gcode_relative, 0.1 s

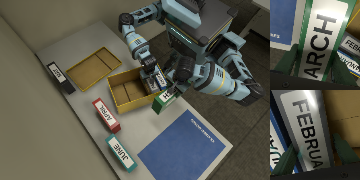R 440 39 141, -11 3 -99, 94 -31 -11, 65. L 472 236 318, 0 0 -100, 1 -100 0, 59. Base. Camera 864 380 1022, -30 -35 -89, -77 64 1

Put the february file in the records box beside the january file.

T1 G91 G1 X0.0 Y0.1 Z3.1 A0.0 B0.0 C0.0 S65.1
T2 G91 G1 X0.0 Y0.0 Z0.0 A0.0 B0.0 C0.0 S45.6
